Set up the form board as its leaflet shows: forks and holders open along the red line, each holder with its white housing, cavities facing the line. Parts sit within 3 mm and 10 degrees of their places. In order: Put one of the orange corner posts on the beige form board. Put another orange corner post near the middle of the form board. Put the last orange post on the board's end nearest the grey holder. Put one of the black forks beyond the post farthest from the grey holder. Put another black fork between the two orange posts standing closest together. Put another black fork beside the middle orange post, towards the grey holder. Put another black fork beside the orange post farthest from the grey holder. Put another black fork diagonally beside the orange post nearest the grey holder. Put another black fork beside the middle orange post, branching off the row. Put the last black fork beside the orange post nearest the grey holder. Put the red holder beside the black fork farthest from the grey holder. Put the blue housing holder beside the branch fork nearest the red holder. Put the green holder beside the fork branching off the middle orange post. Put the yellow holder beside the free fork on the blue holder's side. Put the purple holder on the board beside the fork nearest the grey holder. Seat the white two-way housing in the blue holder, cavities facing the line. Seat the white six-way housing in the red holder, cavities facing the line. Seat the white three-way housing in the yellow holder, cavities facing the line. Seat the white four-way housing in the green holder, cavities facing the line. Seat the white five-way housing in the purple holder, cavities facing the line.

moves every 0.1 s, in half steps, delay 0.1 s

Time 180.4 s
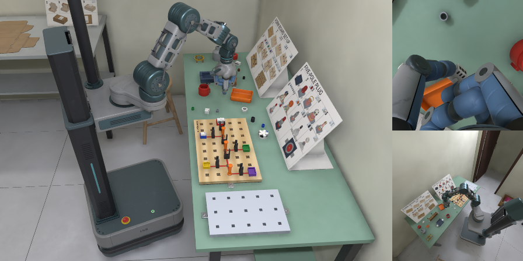C541 R538738596500600500507500600015t500483657i485500629m500517659r523500597e491631560

R474494374499600502500
R474498374499600502500e461486426
R474500374499600502500
R475500372500600500500
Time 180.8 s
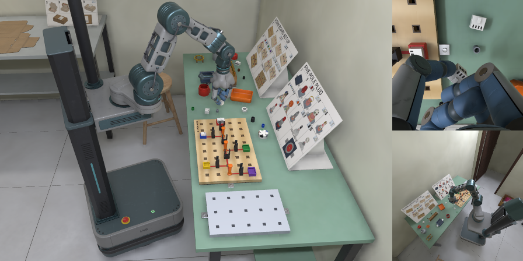C541 R533736569500600500572500569015t500483657i485500629m500517659r523500597e482626544

R476500374500600500500
R474500374499598502500
R474500374499598502500
R474500374497600501500
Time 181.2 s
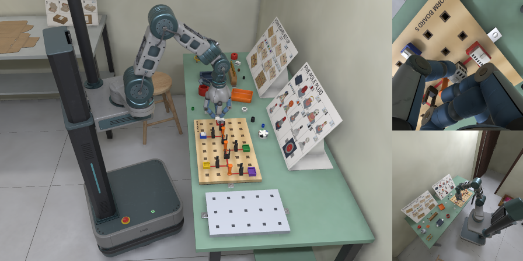C541 R527736542500600501600500502015t500483657i485500629m500517659r523500597e474623531

R474500374498600499500
R474500374498600499500
R474504374500598500500e481508449
R476508376500598500500e488512448
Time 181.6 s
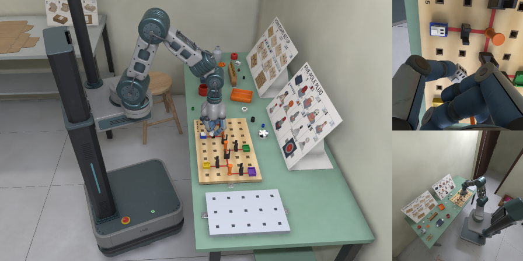C541 R522736515500600500575500434015t500483657i485500629m500517659r523500597e468622521

R477518385500590500500e499514451
R482528401497578501500e511516455
R487538430497554501500e516520463
R492542461498526499500e521518475
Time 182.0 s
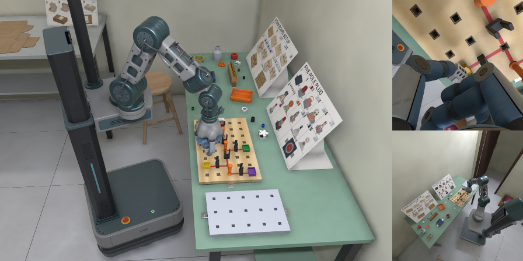C541 R517740490500600501519501402015t500483657i485500629m500517659r523500597e468625510

R496534486
R501516498
hold
hold
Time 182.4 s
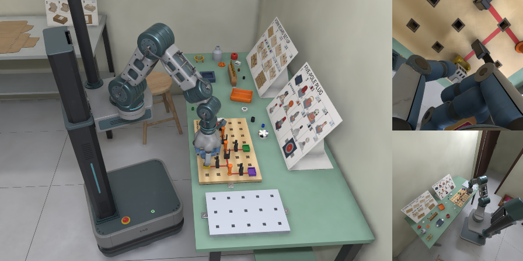C541 R516747485500600500507500400015t500484657i485500629m500517659r523500597e471628506

hold
hold
R502500501
R504500499500502500500
R503502499
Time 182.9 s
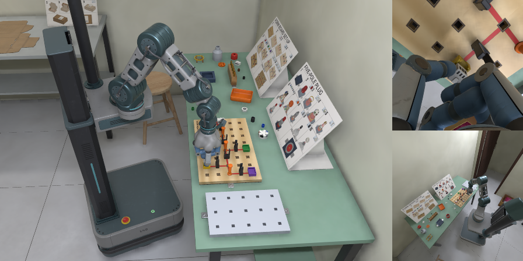C541 R516746485500600500507500400015t500484657i485500629m500517659r523500597e471628506

R500504500
R500508500
R500508500
R500506500
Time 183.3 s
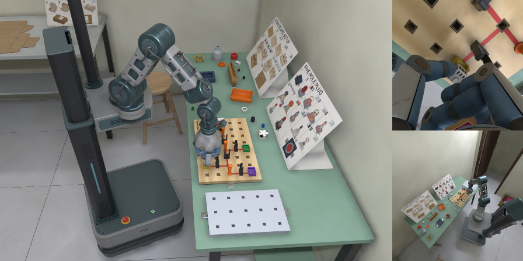C541 R516747485500600500506500400015t500484657i485500629m500517659r523500597e472629506

hold
hold
hold
R500504500
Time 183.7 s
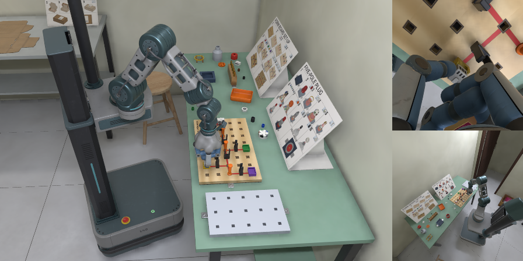C541 R516748485500600500506500400015t500484657i485500629m500517659r523500597e473629506

R499508502
hold
hold
Rt500501500m500501498
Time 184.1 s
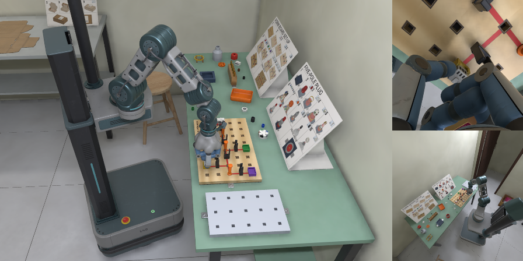C541 R516749485500600500506500400015t500484657i485500629m500517659r523500597e473629505

Rt500502500m500504499
Rm500505500
Rt500503500m500502499
Rm500498499
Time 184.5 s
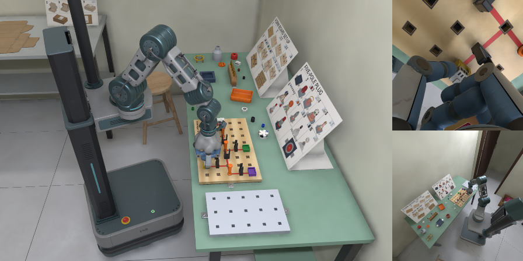C541 R516749485500600500506500400018t500485658i485500629m500522658r523500597e473630505

Rt500490499m500506499
Rt500491498
Rt500491498m500507500
Rt500491500
Rt500494501
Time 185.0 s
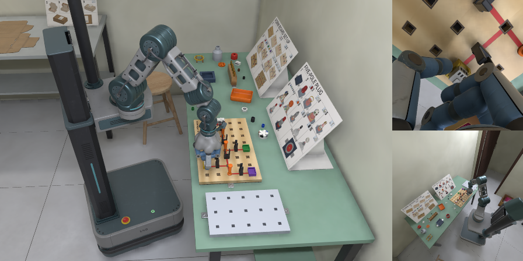C541 R516749485500600500506500400032t500477656i485500629m500527657r523500597e473630505

Rt500497501
Rt500500501m500500501
Rm500499500
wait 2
R499474508500496500500
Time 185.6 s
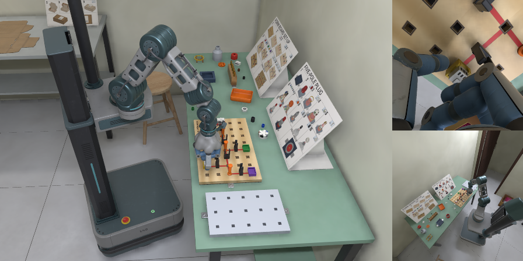C541 R516749485500600500506500400038t500471658i485500629m500529658r523500597e473630505

R501450521500484500500
R501444553500452500500
R502456585500422500500
R502470602500406500500
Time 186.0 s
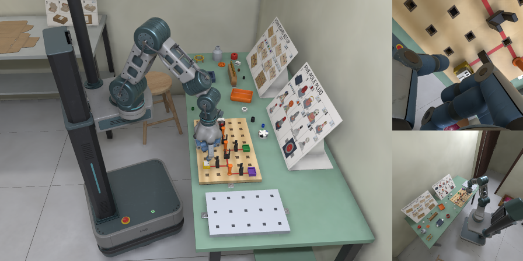C541 R516740493500600500530500405038t500471658i485500629m500528657r523500597e468625510

R502482608501402503500
R502492610501402503500
R502498610502402501500
R502500610502402501500
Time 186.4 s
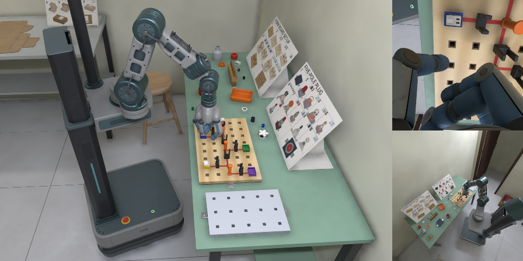C541 R517737516500600500586500448038t500471658i485500629m500528657r523500597e465622520

R502500610500402500500e506502534
R503500611500402500500
R502500610502402501500
R503500611501402503500
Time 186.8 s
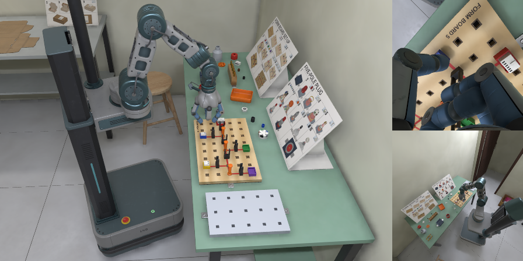C541 R517737540501600500598500519038t500471658i485500629m500528657r523500597e466621528

R502502610500402500500
R502504610500402500500
R502510608500404500500
R502522602502408501500
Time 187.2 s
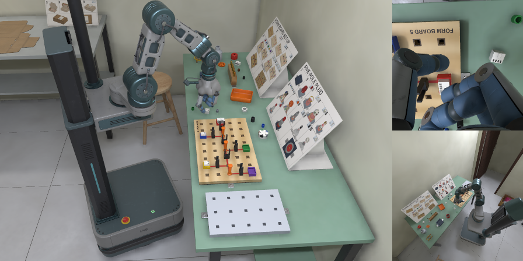C541 R518737563500600499561500579038t500471658i485500629m500528657r523500597e471622538

R502532591502418501500
R499540561500448500500
R500544532500480500500
R499528508
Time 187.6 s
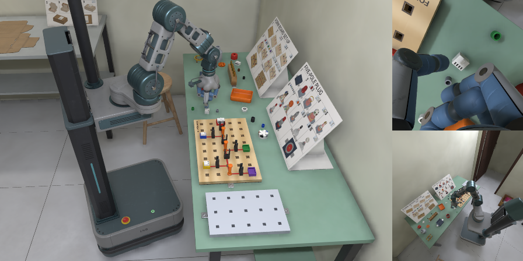C541 R518745580500600499516501599038t500471658i485500629m500528657r523500597e479625550

R502510501
R500500500
hold
hold
R500510500501498498500e500508500
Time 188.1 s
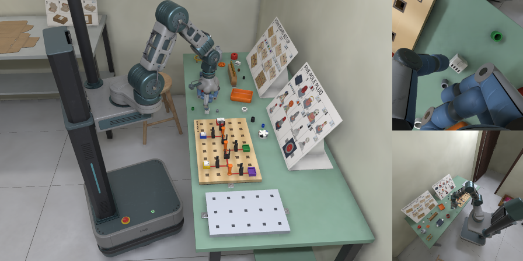C541 R518747580500600500516500599038t500471658i485500629m500528657r523500597e481627552

R500522500e505514504
R500530500
R499532502
R499528502
